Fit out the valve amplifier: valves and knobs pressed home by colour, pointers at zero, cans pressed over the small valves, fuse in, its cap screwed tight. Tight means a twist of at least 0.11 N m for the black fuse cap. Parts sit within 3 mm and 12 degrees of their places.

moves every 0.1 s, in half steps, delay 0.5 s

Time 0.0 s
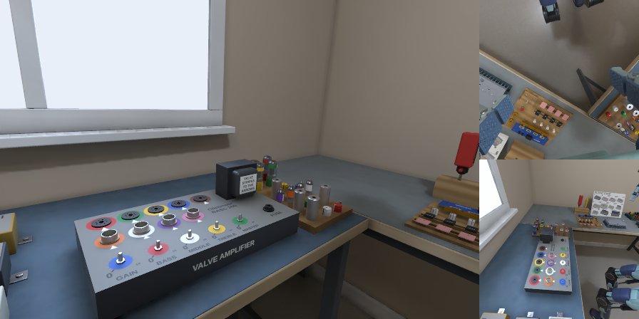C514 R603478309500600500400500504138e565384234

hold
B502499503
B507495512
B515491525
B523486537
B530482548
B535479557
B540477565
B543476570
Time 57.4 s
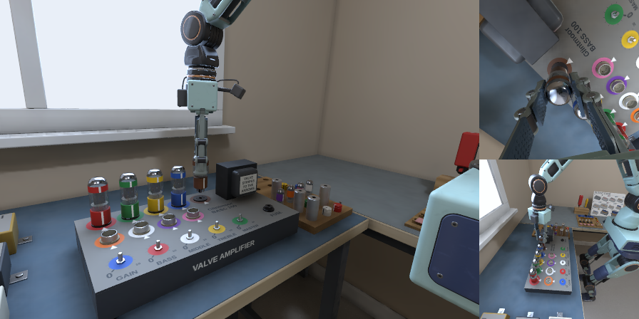C514 R481534389500600500521500402035e539410352

R501520497500488500500
R502516499
R500510500500514500500
R498506501500530500500
R500504500500518500500
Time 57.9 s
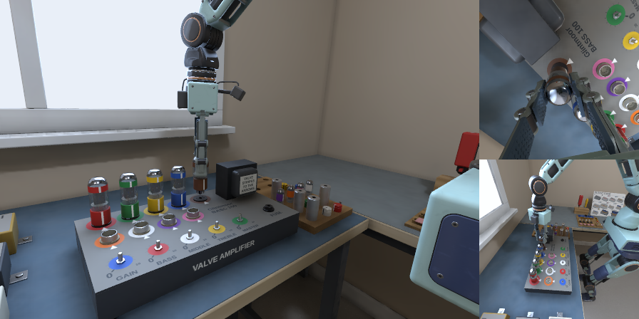C514 R480536389500600500524500403035e539411352

R500502500502496499500
R500502500
R500500500500496500500
hold
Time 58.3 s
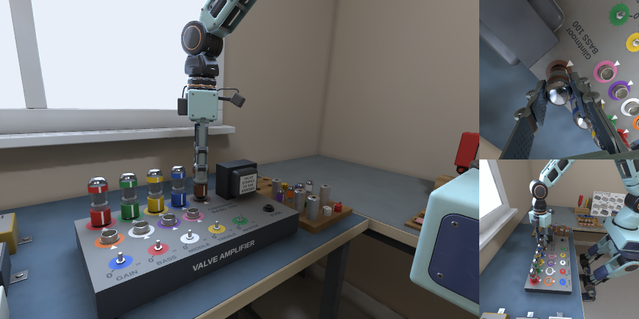C514 R480539388500600500517500402035e537412353

hold
R500508500500498500500
R500518500
R500520500500498500500
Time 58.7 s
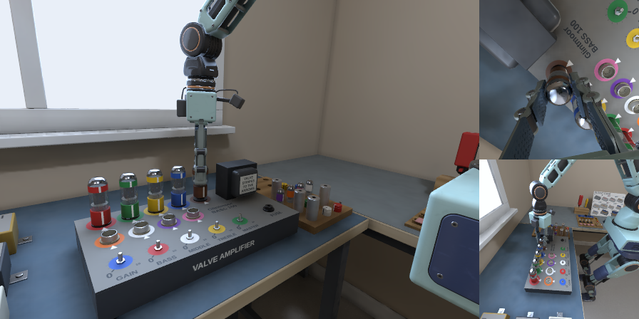C514 R480539388500600501519501402035e537412353

R500522500
R500528500
R500534500
hold
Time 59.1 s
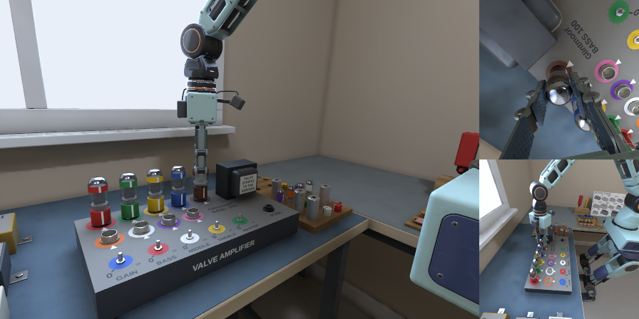C514 R481541388500600500521500402035e537413354

hold
R500516500
R500500500
R500496500
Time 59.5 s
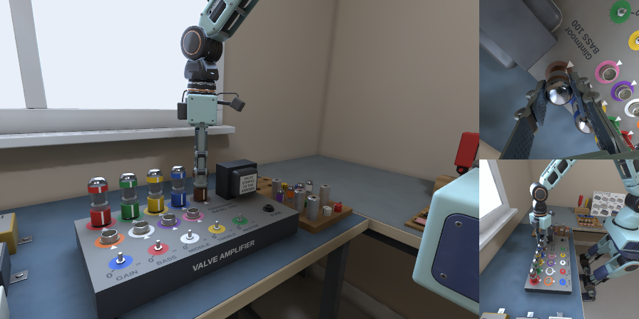C514 R481541388500600500521500402035e537414354

hold
hold
R500496500500500500514
hold
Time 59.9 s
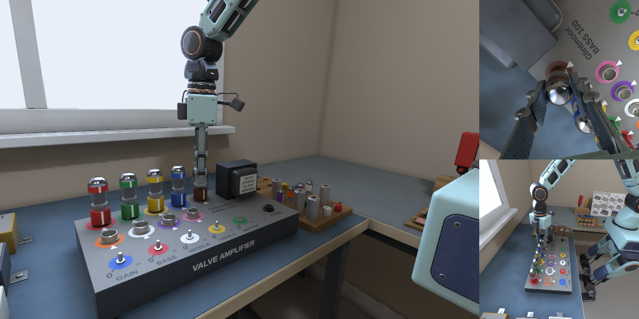C514 R481541388500600500521500402035e537413354

hold
hold
hold
hold
R500490500
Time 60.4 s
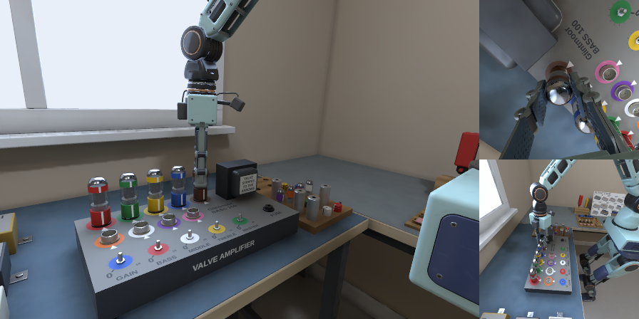C514 R481541388500600500521500402036e537413354

R500472500
R500444500
R500418500
R510404504499500498482
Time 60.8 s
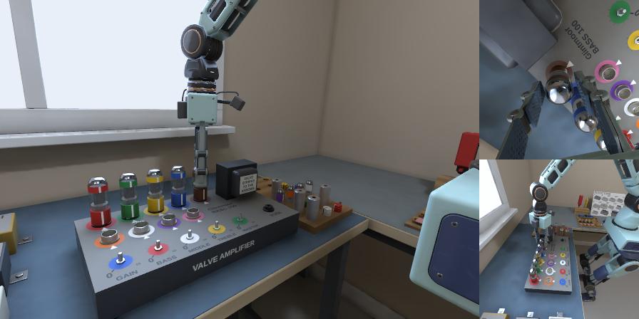C514 R481540388500600500521500402050e537413354

R533404512
R562428524
R588464534
R605496542
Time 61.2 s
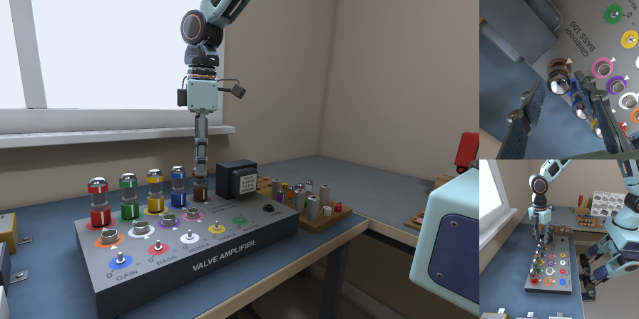C514 R481532388500600501521501402050e539410351

R609514543500502500500
R609524543
R608530543
R608538543
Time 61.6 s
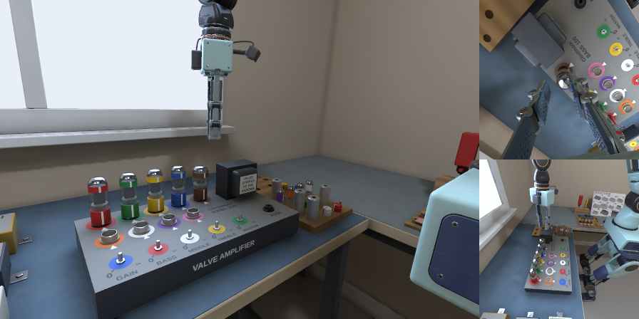C514 R493513393500600501521500402032e552400345

R604548541
R591562535500502500500
R574578532
R551582522
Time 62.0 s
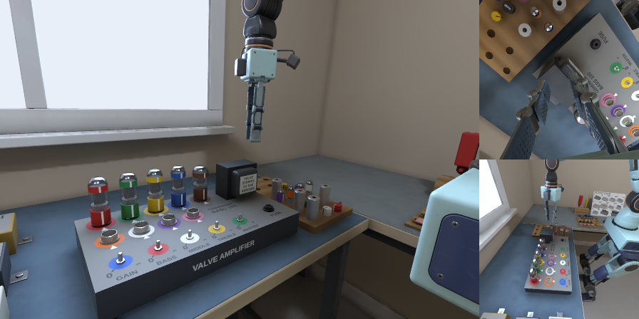C514 R517518402500600500520500402032e562397346

R526574511
R510554502
R502532499
R500514500
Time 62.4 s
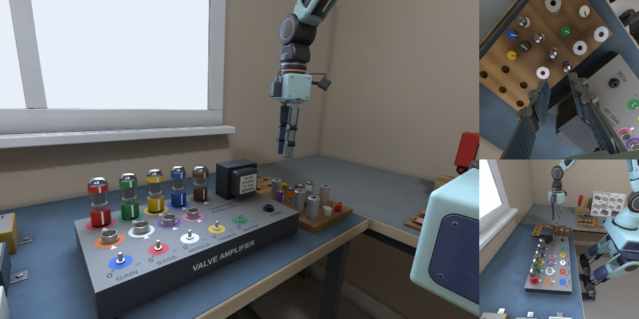C514 R536529409499600500519500402032e567399351

R500504500
hold
hold
R499522498
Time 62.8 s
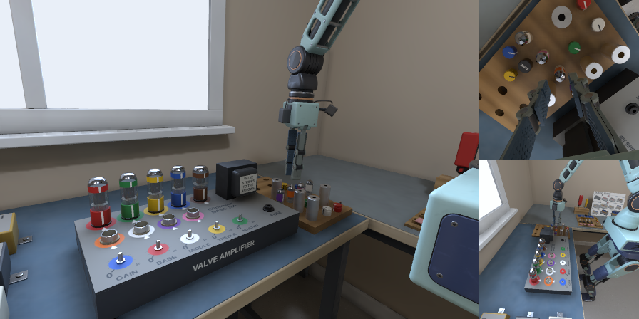C514 R541543411500600500519500402032e568406361

R499544498
R499550498
R498540501
R500528500
R500516500500500500477
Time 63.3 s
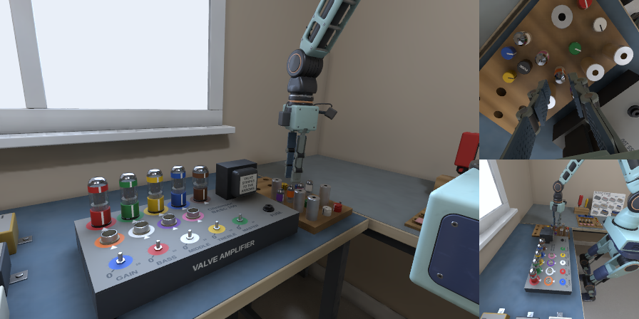C514 R541544411500600500520500402032e567407361

R500506500
hold
hold
hold
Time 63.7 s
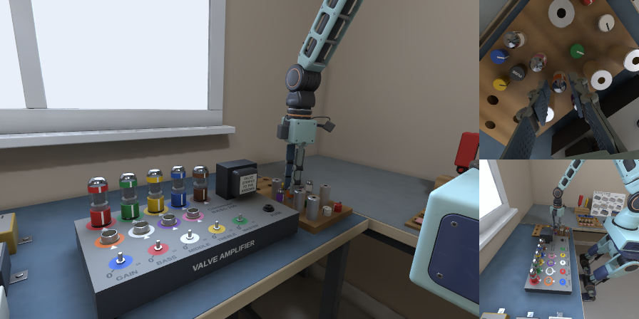C514 R541554411500600500520500402032e565413367

hold
R500496500
R500480500
R500458500
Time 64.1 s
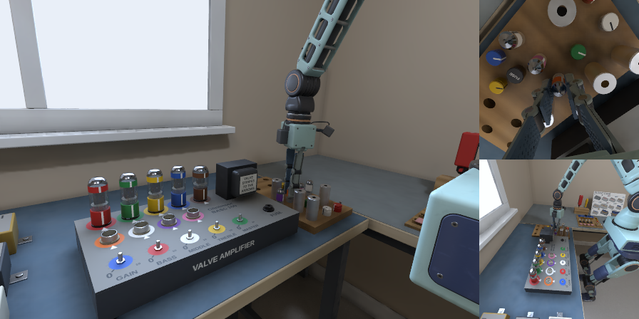C514 R541556411500600500519500402020e565414368

R500424500
R499398498
R489384489
R474386479499502498500
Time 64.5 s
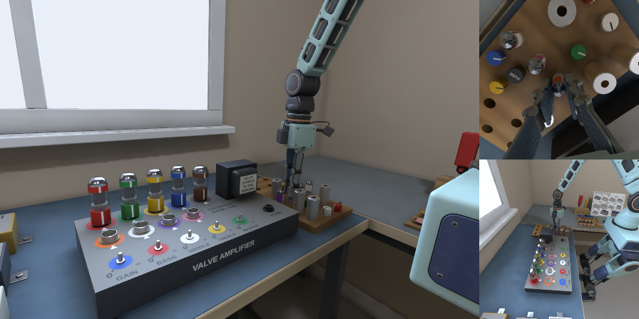C514 R541555411500600500519500402019e565413367

R443410457499506498500
R414440436498508501500
R403474424498510501500
R399494421498512501500
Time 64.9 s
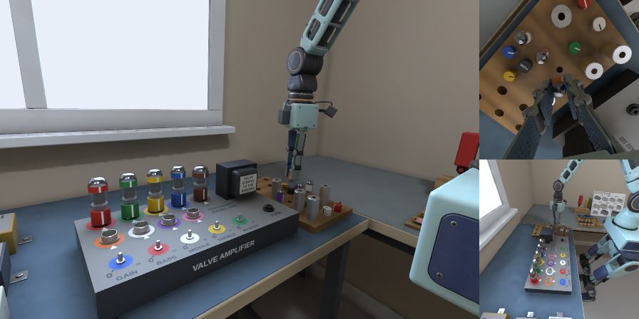C514 R541540411500600501519501402019e568405359

R397504420498512501500
R394508419498512501500
R397508420500512500500
R397508420500512500500
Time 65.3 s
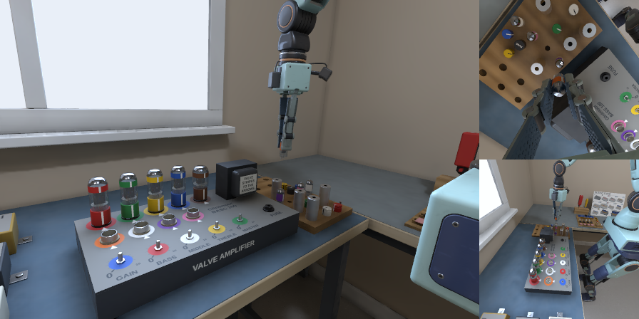C514 R529520402500600501516501401019e566396344

R396508418498512501500
R396508418498514501500
R399508421500514500500
R397508420501512502500
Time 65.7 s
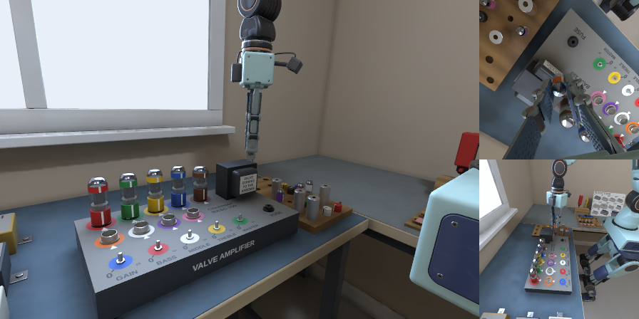C514 R507520385500600500507500400019e557395339

R397508422499512503500
R400512423499512503500
R409528428498508501500
R425546441500504500500e439546495
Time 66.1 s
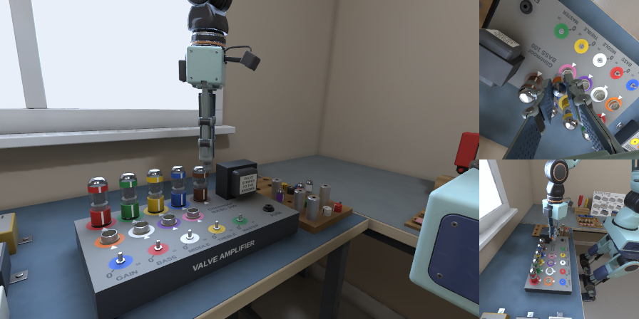C514 R484522368501600500497500400019e545398336

R453564466
R481570486
R497552499
R503528501499500503500
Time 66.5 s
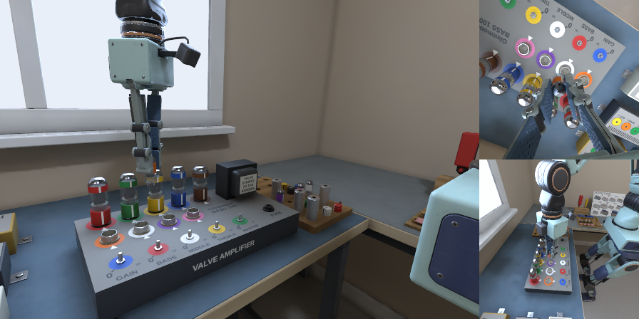C514 R461524351501600500487500401019e530404332

R501510502
hold
hold
hold
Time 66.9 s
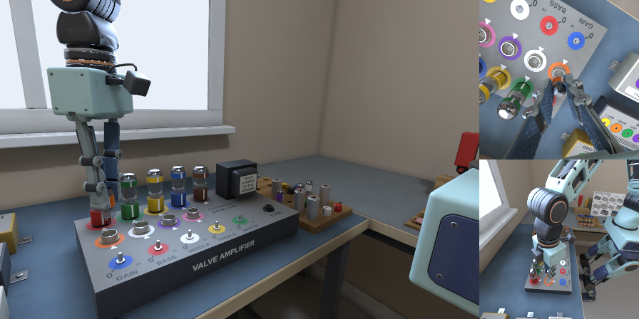C514 R450537342501600500486501401019e518414332

R499508503500514500500
R495514504500526500500
R494516502500520500500
R498514501
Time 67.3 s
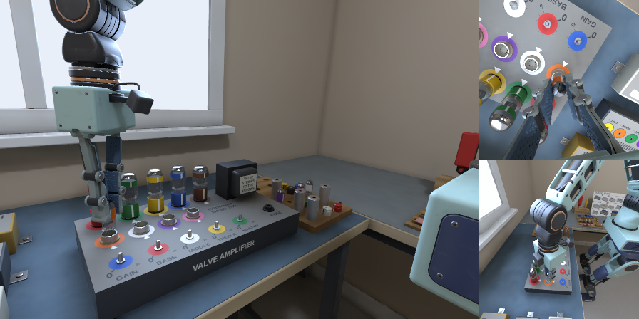C514 R450540342500600500486500401019e517416333

R500514500
R500512500
hold
hold
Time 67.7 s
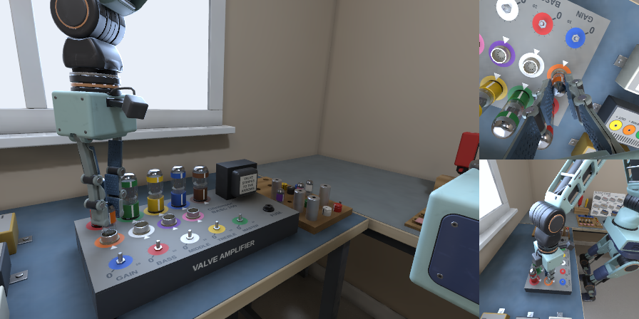C514 R449543343500600500473500404019e516417332

R500508500500494500500
R500506500500490500500
R500506500500492500500
hold
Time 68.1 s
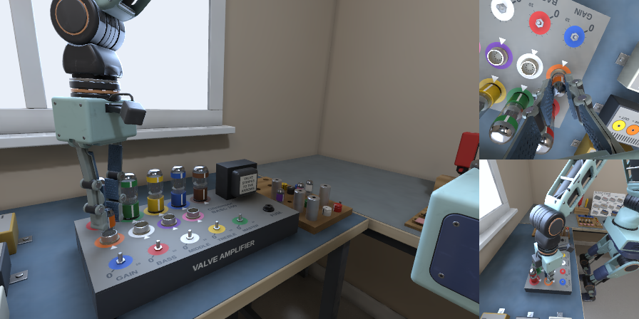C514 R449544343500600500473500404019e515418332

hold
hold
hold
hold
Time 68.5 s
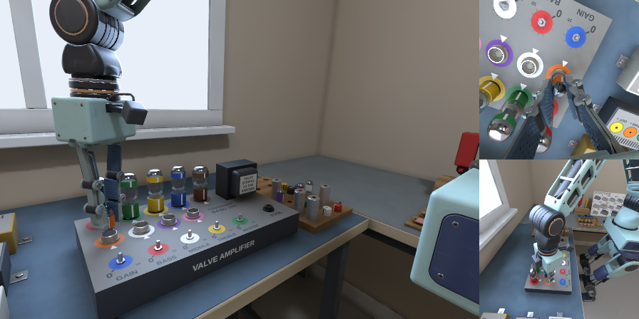C514 R449544343500600500478500403019e515418333

R500506500
R500512500
R500514500
R500520500
R500526500
R500530500
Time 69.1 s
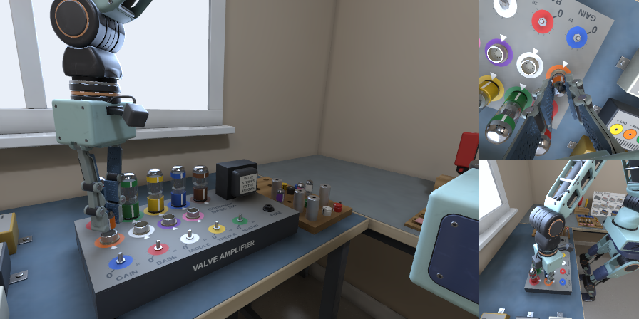C514 R449545343500600500478500402019e515418333

R500530500
hold
hold
R500514500
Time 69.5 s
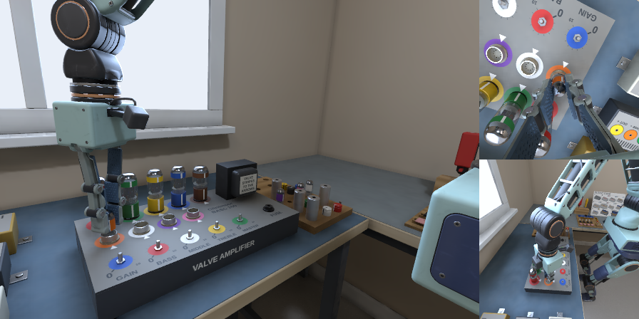C514 R449545343500600500478500402019e515419333

R500500500
R500496500
hold
hold
R500496500500500500512
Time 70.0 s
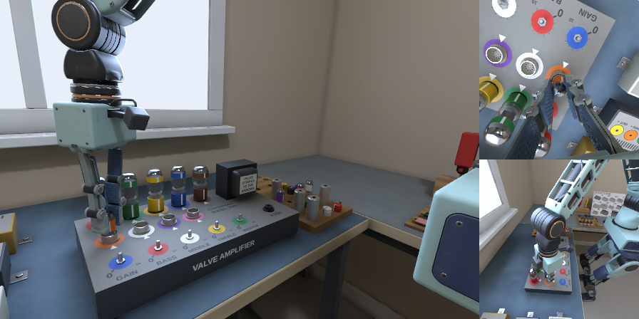C514 R449546343500600500478500402019e514419333

hold
hold
hold
R500490500
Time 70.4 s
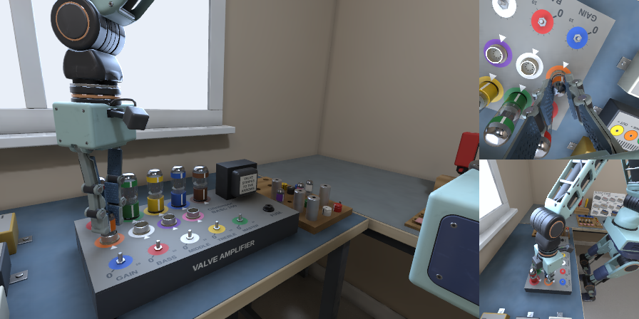C514 R449546343500600500478500402019e515419333

R500472500
R500444500
R500416500
R509396505
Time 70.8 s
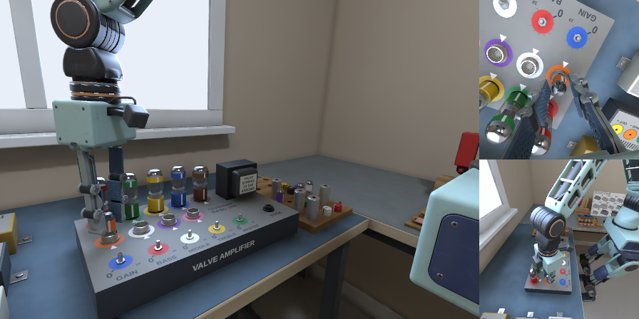C514 R449545343500600500478500402031e515418333

R522394517499502498500
R545414535499510498500
R572444556500520500500
R591474570500530500500
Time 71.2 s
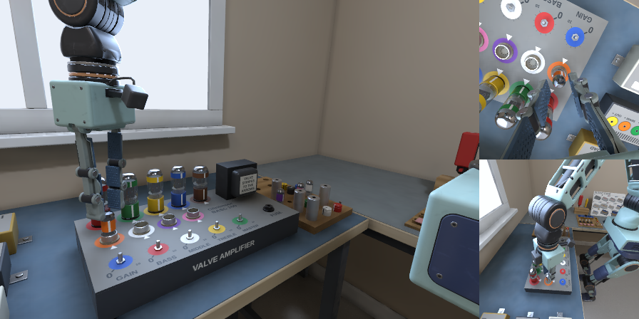C514 R449533343500600500478500402031e520413331

R595498575499536498500
R595512575499540498500
R594516573499542498500
R596514572499542498500
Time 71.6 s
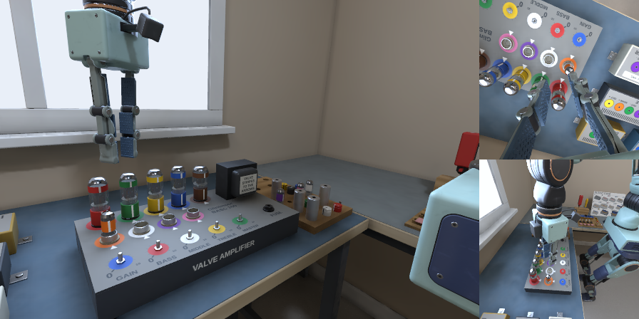C514 R456516348500600501473500404031e529404330

R597516576499542498500
R597518576502542499500
R596516577502542499500
R592514574500540500500
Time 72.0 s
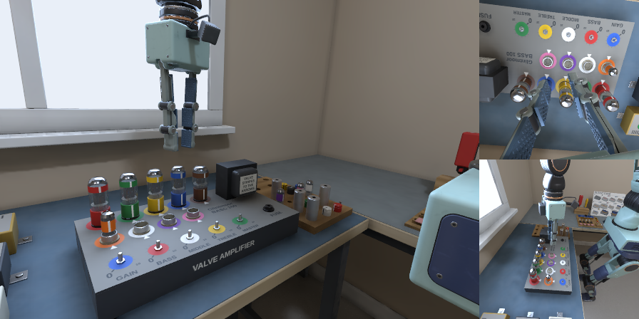C514 R480516366500600500444500417031e544396331

R595516575499542498500
R597518576501542497500
R597516574502542499500
R597516574500542500500
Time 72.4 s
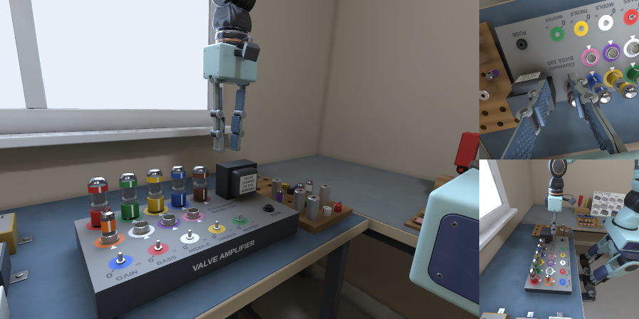C514 R499519380499600500423500437031e550395334

R597516576499542498500
R595518575501540497500
R593522571502540499500
R591534570502534499500
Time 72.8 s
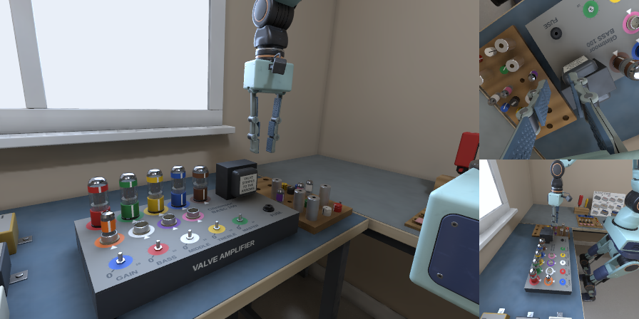C514 R522523398500600500405500468031e556396340

R581552563500524500500
R560564549502516499500
R536566528
R515554511502502499500
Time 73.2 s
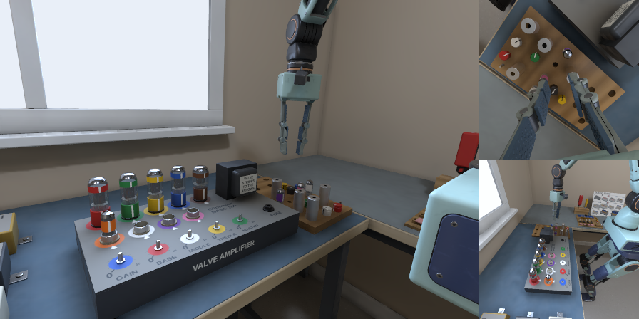C514 R544527414500600500400500499031e560400350

R502534504
R498516501
hold
hold
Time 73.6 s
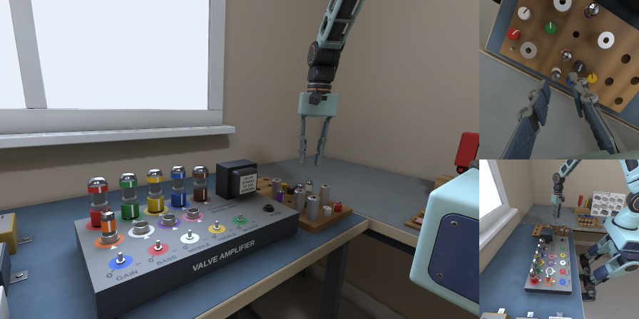C514 R557538424500600499401500512031e563407360

R500500500
hold
R502512499
R501534497
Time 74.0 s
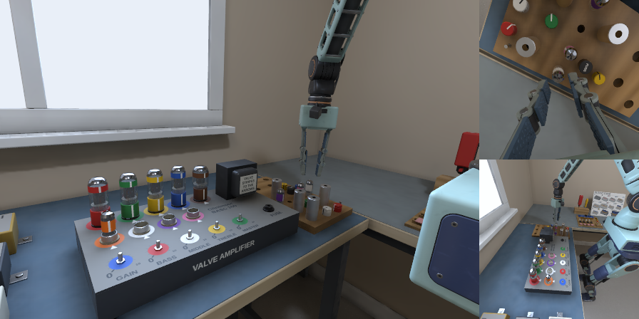C514 R558544425500600500401500512031e562411365

R501546497
R500546500
R500534500
R500520500
R500510500500500500477
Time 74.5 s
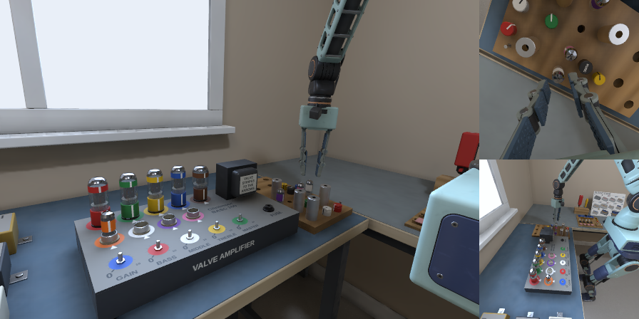C514 R558545425500600500401500512031e562411365

hold
hold
R499500498
hold
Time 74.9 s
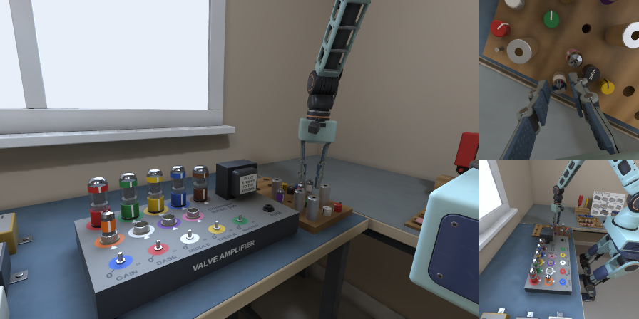C514 R558555425500600500401500512031e562417370

hold
R500490500
R500472500
R500444500
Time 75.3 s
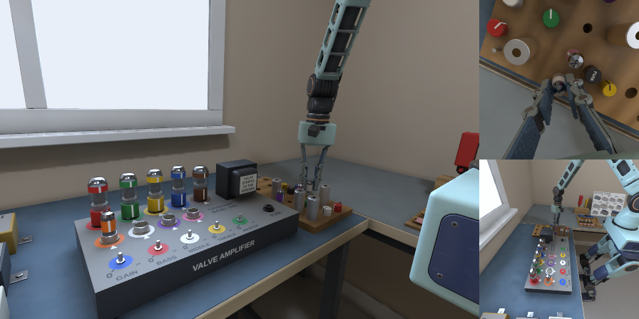C514 R558556425500600500401500512020e562417370

R500416500
R494396496
R483388485
R461398469
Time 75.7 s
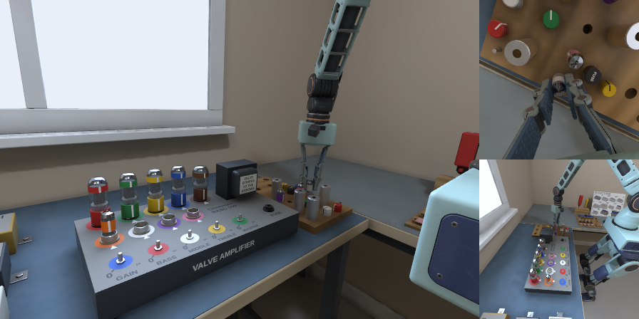C514 R558555425500600500401500512019e562417370

R432424446499504498500
R411454433499508498500
R403478426498508501500
R401492425498508501500
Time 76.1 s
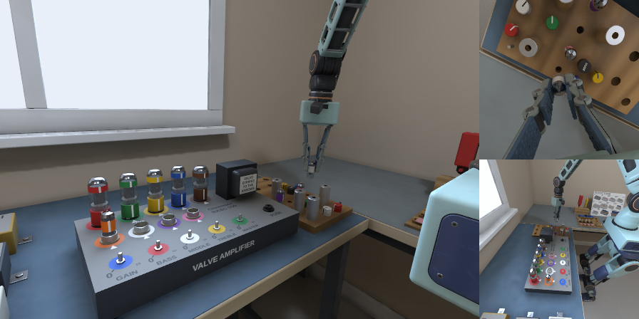C514 R558538424500600500401500512019e563408361

R398498424498510501500
R401500425498510501500
R402502422498508501500
R400500423498508501500
